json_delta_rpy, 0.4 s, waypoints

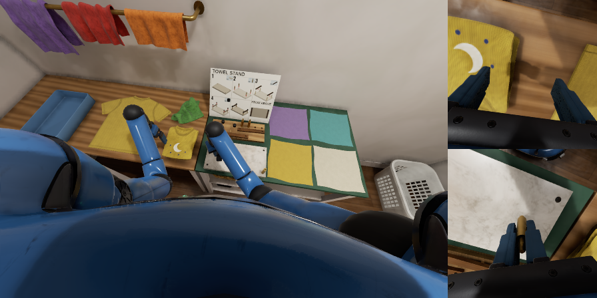R 418 92 87, 0 0 -100, -49 87 0, 15. L 439 435 106, 0 0 -100, 0 100 0, 94. Base. Head 8 64. Camera 92 9 824, 43 6 -90, 14 -99 0

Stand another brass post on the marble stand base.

{"right": {"position": {"x": -40.5, "y": 46.3, "z": -3.4}, "rotation": {"roll": 0.2, "pitch": 0.2, "yaw": 0.0}, "grip": 0.00}, "left": {"position": {"x": 0.0, "y": -0.1, "z": 0.1}}}
